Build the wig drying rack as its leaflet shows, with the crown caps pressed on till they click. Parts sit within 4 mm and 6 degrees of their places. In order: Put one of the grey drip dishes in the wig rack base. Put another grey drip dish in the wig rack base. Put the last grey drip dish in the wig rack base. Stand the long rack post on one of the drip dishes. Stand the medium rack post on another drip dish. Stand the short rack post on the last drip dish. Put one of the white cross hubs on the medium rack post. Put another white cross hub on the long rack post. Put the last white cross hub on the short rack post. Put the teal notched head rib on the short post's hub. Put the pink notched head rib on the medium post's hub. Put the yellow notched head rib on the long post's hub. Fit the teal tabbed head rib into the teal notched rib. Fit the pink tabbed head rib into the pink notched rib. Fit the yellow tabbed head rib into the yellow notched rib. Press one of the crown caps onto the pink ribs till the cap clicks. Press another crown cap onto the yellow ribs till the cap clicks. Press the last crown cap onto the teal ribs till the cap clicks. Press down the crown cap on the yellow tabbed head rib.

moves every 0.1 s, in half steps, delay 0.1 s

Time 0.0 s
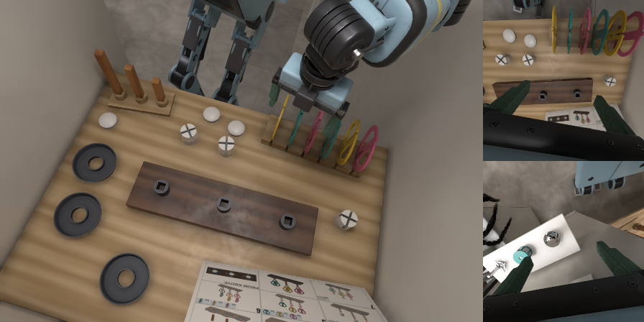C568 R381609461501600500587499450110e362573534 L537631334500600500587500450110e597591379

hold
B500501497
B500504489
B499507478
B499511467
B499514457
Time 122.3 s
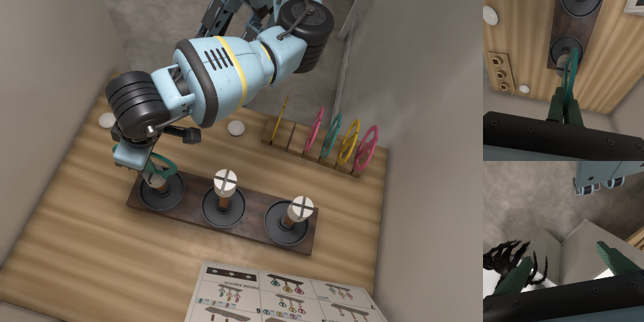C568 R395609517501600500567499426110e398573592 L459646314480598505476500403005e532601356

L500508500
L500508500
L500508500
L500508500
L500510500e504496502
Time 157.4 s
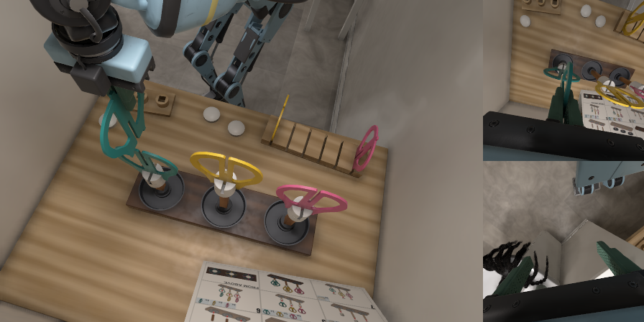C568 R395610517501600500567499425110e400573592 L461606318500600500597500476005e519574364

L502510496
hold
L500500500500498500500
hold
hold
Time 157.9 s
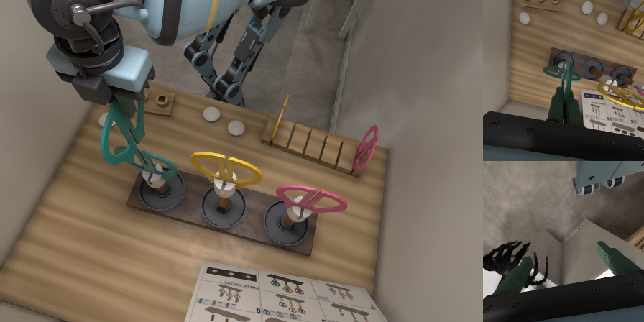C568 R395609517501600500567499425110e400573592 L461607317500600500597500477005e519574363

L502518502500502500500
L502538502
L502550500
L500554500
L500556500
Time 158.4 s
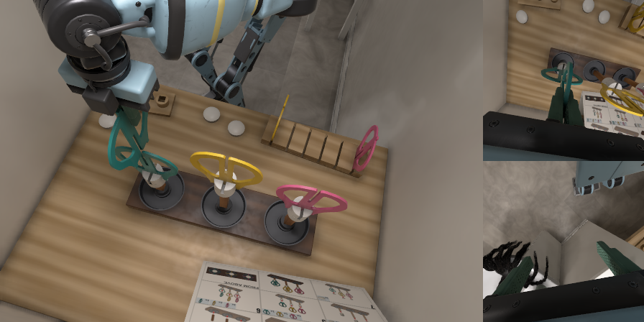C568 R395609517501600500567499425110e400573592 L461619318500600500597500476005e523578361

L500554500
L500546500
L500538500
L500522500
hold
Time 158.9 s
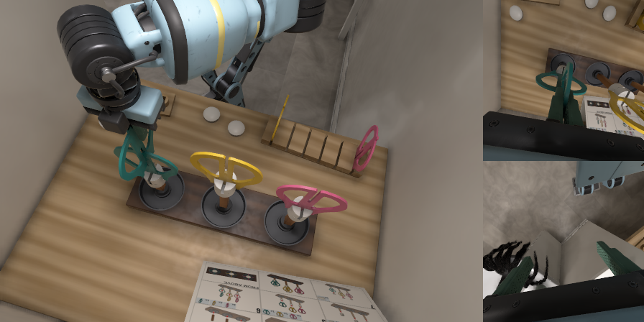C568 R395609517501600500567499425110e400573592 L461628318500600500597500476005e526582360

hold
hold
L500502500
L500506500
L500510500
L500512500
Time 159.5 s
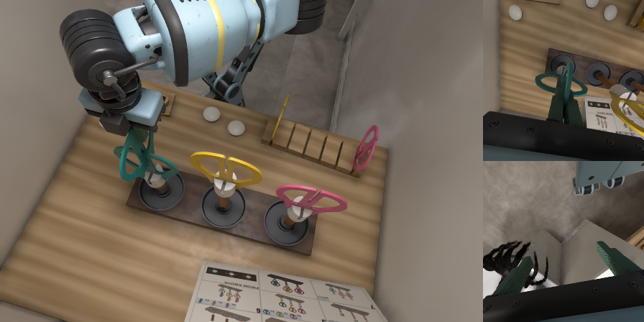C568 R395609517501600500567499425110e400573592 L461629318500600500597500476005e526582359

L500512500
L500512498
L500510498
L500510500
L500510502
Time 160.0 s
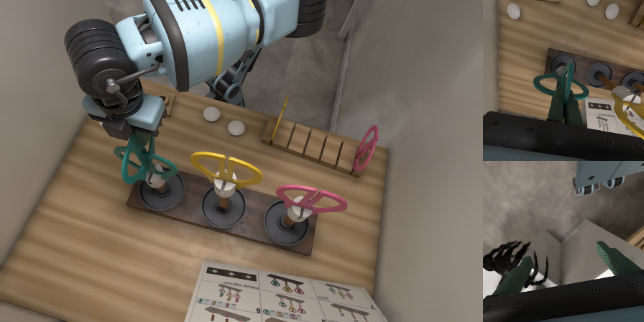C568 R395609517501600500567499425110e400573592 L461633318500600500597500476005e526584359

L500510500
L500510500
L500512500
L500512500
L500510500
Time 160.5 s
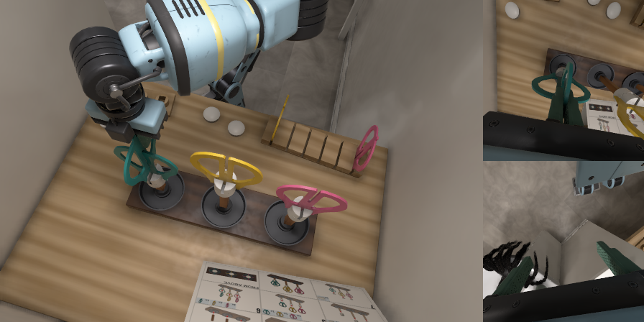C568 R395609517501600500567499425110e400573592 L461636318500600500597500476005e527585359

L500510500
L500512500
L500512500
L500510500
L500510500
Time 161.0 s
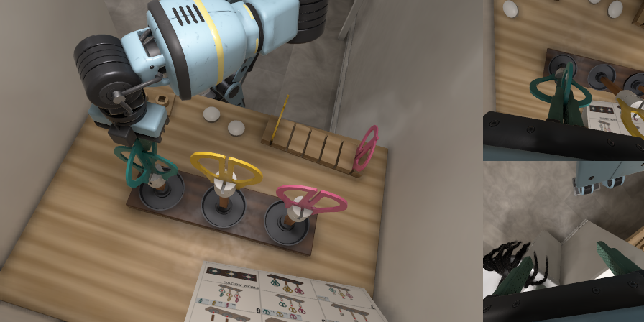C568 R395609517501600500567499425110e400573592 L461639318500600500597500476005e527586358

L500510500
L500512500
L500512500
L500510500
L500510500
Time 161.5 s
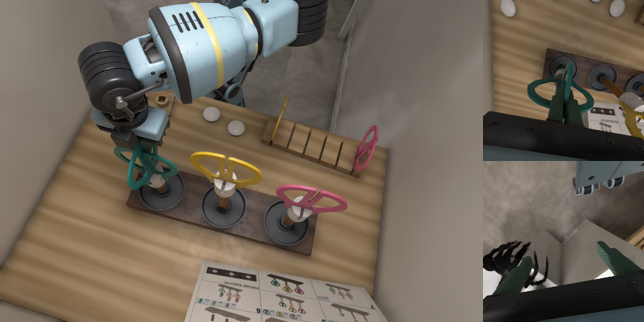C568 R395609517501600500567499425110e400573592 L461642318500600500597500476005e527587358

L500512500
L500512500
L500510500
L500510500
L500510500
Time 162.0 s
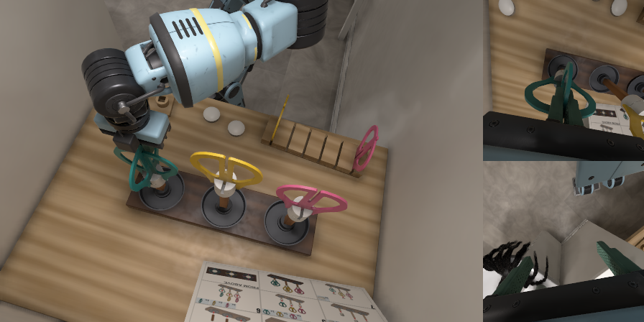C568 R395609517501600500567499425110e400573592 L461645318500600500597500476005e527588358

L500510500
L500510500
L500510500
L500508500
L500506500
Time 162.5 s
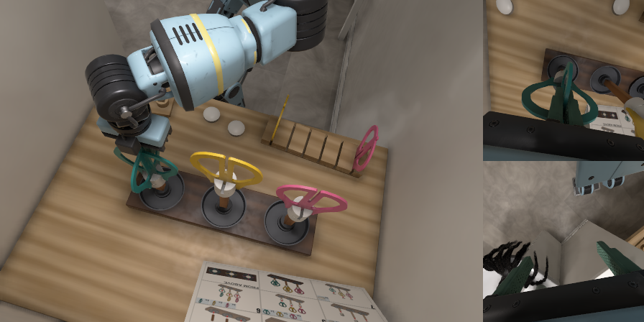C568 R395609517501600500567499425110e400573592 L461647318500600500597500476005e527589357

L500510500
L500512500e500512496
L500500498
L502500498e500494502
hold
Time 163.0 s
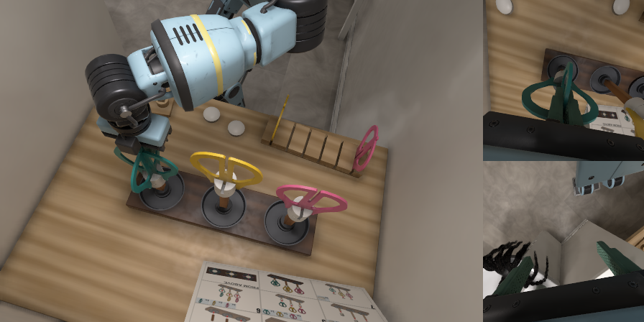C568 R395609517501600500567499425110e400573592 L461647317500600500597500476005e527589357

hold
hold
hold
L500502500500500500522
hold
hold
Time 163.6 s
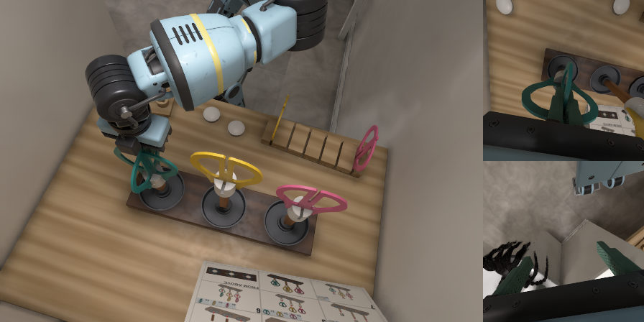C568 R395610517501600500567499425110e399573592 L461647318500600500597500476013e527589357

hold
hold
hold
hold
hold
L500474500500500500504
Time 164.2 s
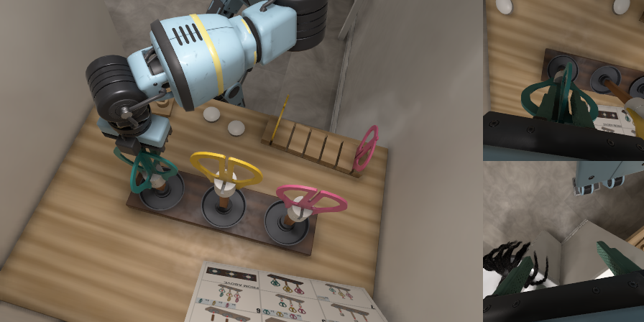C568 R395609517501600500567499425110e399573592 L461647318500600500597500476027e527589357

L500446500
L502418502500498500500
L512406501500492500500
L536404500498476500500
L564412499498458500500
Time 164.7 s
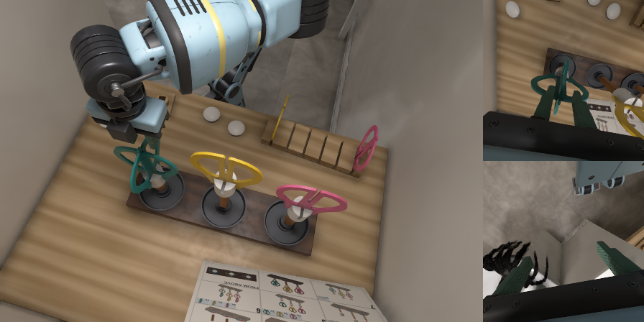C568 R395610517501600500567499425110e400573592 L465626318499600499599500484031e529580360

L582418499498448500500
L586424498496444498500
L586426498496442498500e554488514
L588430498498442498500e550484518
L595442499498438498500e553474526
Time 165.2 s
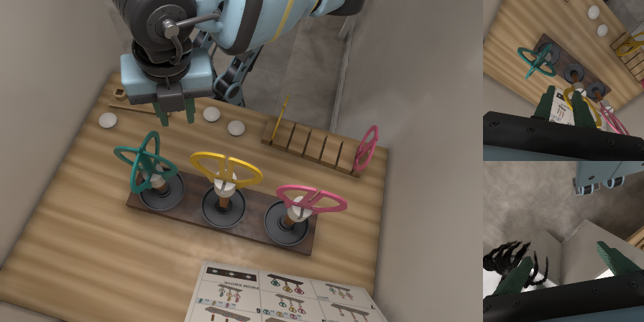C568 R395610517501600500567499425110e399573592 L488606317501600496593501536031e545575364

L601456501496434496500e558470532
L603478500498434496500e560478531
L605494500498432496500e564486533
L605512500498430496500e564494533
L605526500497432494500e562500533
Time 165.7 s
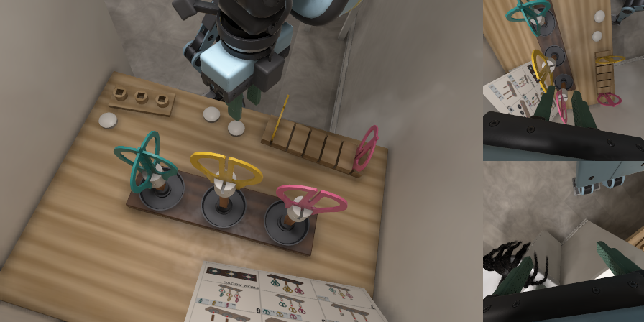C568 R395610517501600500567499425110e399573592 L516601317507600495554501584031e562570373

L603540500499434494500e558504534
L599554503500434496500e554504534
L593564503500438496500e546500535
L593570501499440494500e542502531
L591570504501442494500e539514524
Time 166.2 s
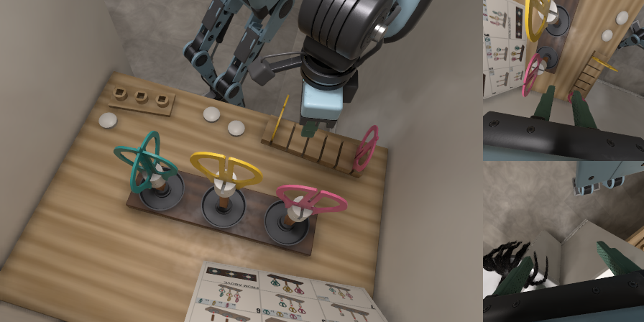C568 R395610517501600500567499425110e400573592 L539614318512599499502500600031e577571382

L589572504502442496500
L589572502502442496500
L587572504502442496500
L585574504504442496500
L585574504504444496500
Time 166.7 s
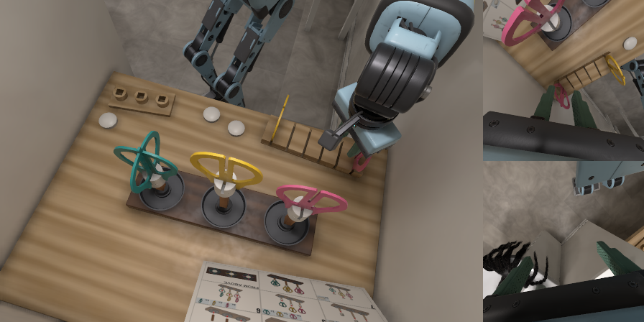C568 R395609517501600500567499425110e399573592 L563633319513599508449500586031e585577386

L583576505504444496500
L581576503502444498500
L575574502502448498500
L569570502502452498500
L557556502502462498500
